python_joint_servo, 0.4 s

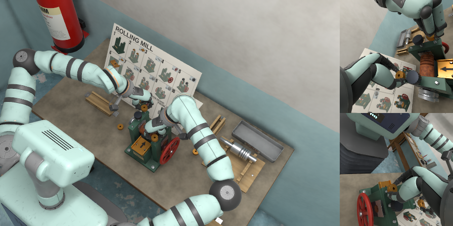R joints 94 53 -63 97 158 -98 -32, 432 -58 206, -1 0 -100, -61 79 0, 10, tips 13 23 104, 13 55 105, 5 38 53. L joints 104 61 -75 112 102 -67 54, 505 47 207, 0 0 -100, -71 71 -1, 10, tips 13 -24 104, 13 -55 105, 5 -38 53. Torso joints 199. Base. Camera 16 -444 1335, 40 31 -86, 60 -80 -1
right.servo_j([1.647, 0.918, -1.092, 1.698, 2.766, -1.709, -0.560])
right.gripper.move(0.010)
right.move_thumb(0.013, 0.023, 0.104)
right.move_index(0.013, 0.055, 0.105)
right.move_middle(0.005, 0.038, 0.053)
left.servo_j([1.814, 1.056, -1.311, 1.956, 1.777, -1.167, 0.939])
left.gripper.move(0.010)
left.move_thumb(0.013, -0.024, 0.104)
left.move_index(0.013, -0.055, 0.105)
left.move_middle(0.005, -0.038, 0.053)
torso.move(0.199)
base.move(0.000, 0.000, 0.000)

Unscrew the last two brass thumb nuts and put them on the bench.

right.servo_j([1.614, 1.030, -1.069, 1.813, 2.714, -1.612, -0.487])
right.gripper.move(0.000)
right.move_thumb(0.014, 0.038, 0.100)
right.move_index(0.015, 0.040, 0.101)
right.move_middle(0.005, 0.038, 0.052)
left.servo_j([1.766, 1.102, -1.241, 1.906, 1.938, -1.161, 0.637])
left.gripper.move(0.000)
left.move_thumb(0.014, -0.039, 0.099)
left.move_index(0.015, -0.039, 0.100)
left.move_middle(0.005, -0.038, 0.052)
